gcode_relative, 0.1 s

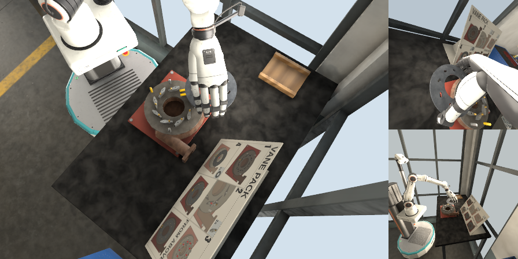R 601 279 92, 0 1 -100, 93 -38 -1, 136, tips 22 -24 169, 30 162 169, 6 163 169, -18 158 168, -39 152 143. Base. Camera 917 5 881, -27 17 -95, 54 84 0

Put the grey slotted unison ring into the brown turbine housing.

G91 G1 X-2.5 Y-11.1 Z-0.5 A0.3 B-0.1 C-3.4 S136.3
